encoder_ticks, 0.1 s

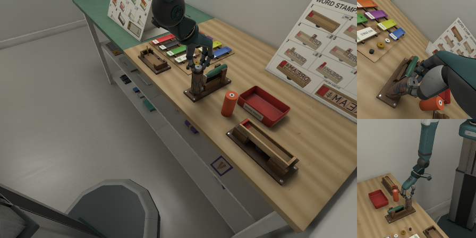R joints 28 71 101 -29 0, 538 -233 132, 0 0 -100, 89 -46 0, 20, tips 16 29 124, 22 65 126, 4 63 126. Torso joints 980. Base. Camera 44 -433 502, 55 31 -78, 48 -88 -1
2362,2861,3195,1714,2047,20,16,29,124,22,65,126,4,63,126,980,0,0,2048

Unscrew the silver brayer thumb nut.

2362,2861,3195,1715,2047,5,11,44,120,25,54,123,9,59,123,980,0,0,2048
